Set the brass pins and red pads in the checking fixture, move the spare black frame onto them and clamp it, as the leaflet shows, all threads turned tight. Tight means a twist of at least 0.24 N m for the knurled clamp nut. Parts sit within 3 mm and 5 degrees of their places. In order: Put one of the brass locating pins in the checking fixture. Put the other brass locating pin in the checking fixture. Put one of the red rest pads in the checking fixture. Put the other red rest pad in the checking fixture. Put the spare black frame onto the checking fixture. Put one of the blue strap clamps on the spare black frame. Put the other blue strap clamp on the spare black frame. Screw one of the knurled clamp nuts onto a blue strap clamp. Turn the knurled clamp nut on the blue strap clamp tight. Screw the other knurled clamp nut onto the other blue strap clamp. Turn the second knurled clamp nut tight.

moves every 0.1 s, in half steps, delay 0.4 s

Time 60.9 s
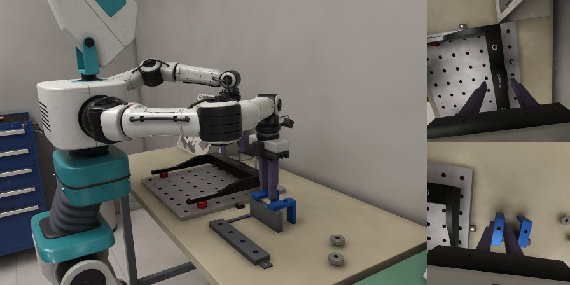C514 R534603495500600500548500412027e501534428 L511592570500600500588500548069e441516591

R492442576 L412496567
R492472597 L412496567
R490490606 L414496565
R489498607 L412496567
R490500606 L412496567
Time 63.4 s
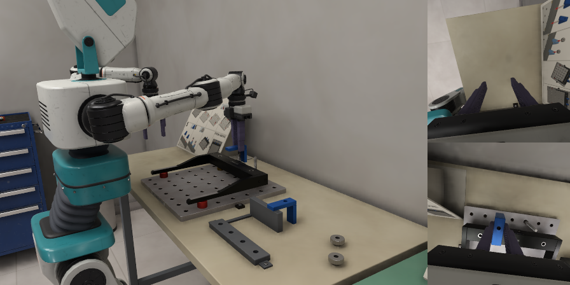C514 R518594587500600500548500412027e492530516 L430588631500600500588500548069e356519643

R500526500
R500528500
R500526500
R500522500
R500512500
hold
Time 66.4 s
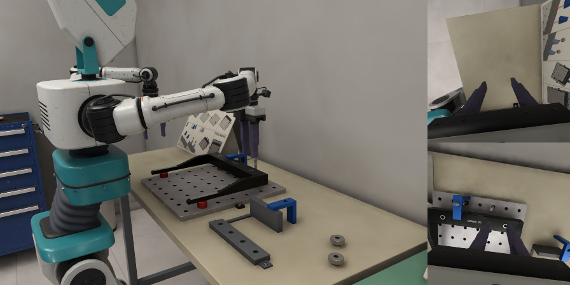C514 R527589548501600501548500412044e510526475 L430588631500600500588500548069e356519643

R524500396
R524500396499500502500e475504419
R521502397e471502424
R519508405
R517512414
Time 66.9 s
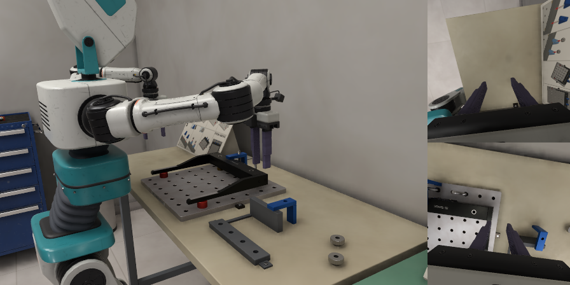C514 R533590519500600501548500412044e508529448 L430588631500600500588500548069e356519643

R516516421
R515522428
R512522444
R510516461
R504506480
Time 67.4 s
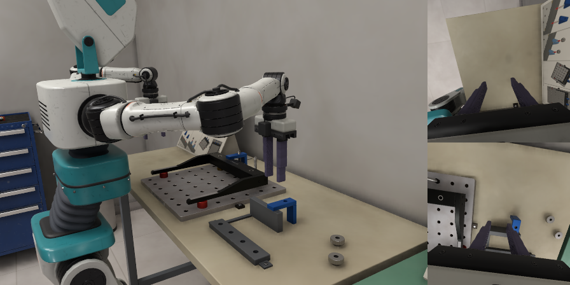C514 R539591492500600501548501412044e500531428 L430588631500600500588500548069e356519643

hold
R500500500
hold
R502502501
R506512502
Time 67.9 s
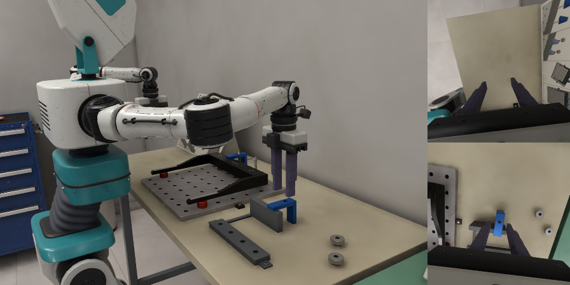C514 R542595479500600500548500412044e495534420 L430588631500600500588500548069e356519643

R507524504
R506534502
R503538500
R501536498
R500528500
R500516500
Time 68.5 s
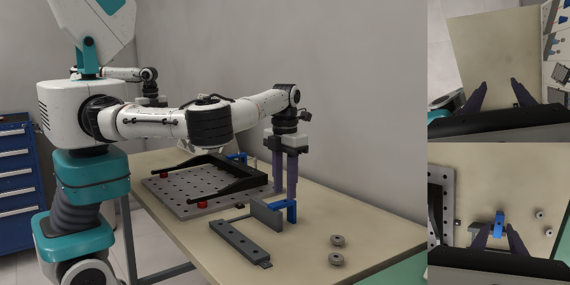C514 R543598479500600500548500412044e496534421 L430588631500600500588500548069e356519643

R500504500
hold
R500500500500498500460
R500500500500498500460
R500500500500500500460
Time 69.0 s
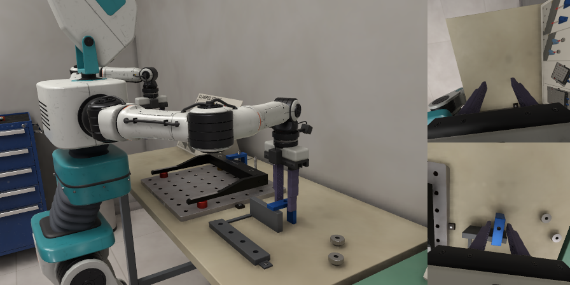C514 R543606479500600500548500412044e496536421 L430588631500600500588500548069e356519643

R500500500500500500462
hold
hold
hold
hold
hold
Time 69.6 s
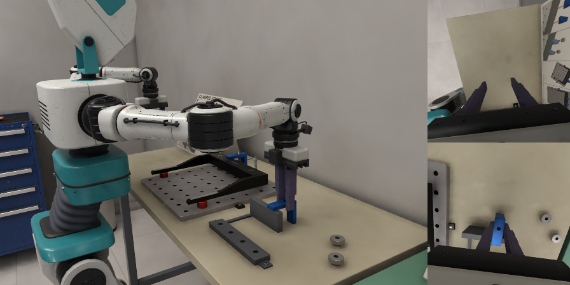C514 R543606479500600500548500413027e496536421 L430588631500600500588500548069e356519643

hold
R500482500
R500462500
R500436503
R499420510e505474510
R498424541
R496442571
R496468590
R495488600
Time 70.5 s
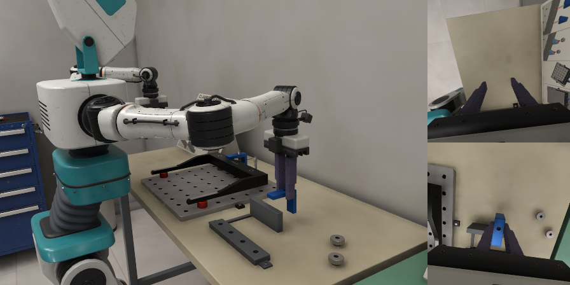C514 R543596480500600500548500413027e496535421 L430588631500600500588500548069e356519643

R495498602
R495500602
R495500602
R494500601e517486584
R494500601
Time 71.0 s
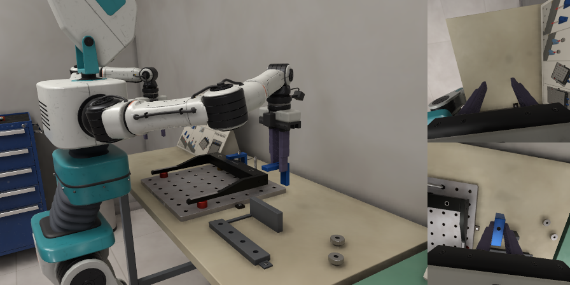C514 R542585501499600499548500413027e504528435 L430588631500600500588500548069e356519643

R495498602
R494502601
R491504598
R487510587
R481518576
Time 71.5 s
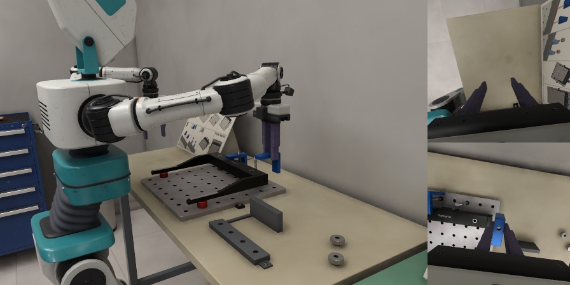C514 R541585530499600499548500412027e510526459 L430588631500600500588500548069e356519643

R476526567
R471530557
R476526543
R483520528
R492510515
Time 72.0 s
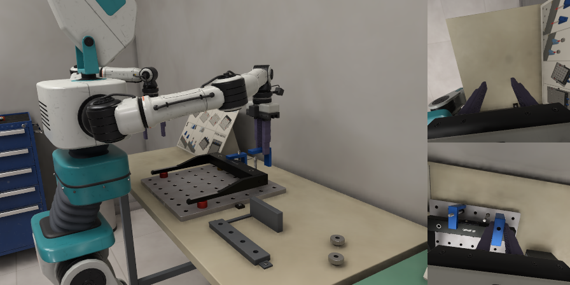C514 R537589554499600500548500412027e508527484 L430588631500600500588500548069e356519643

hold
R500498500
hold
hold
hold
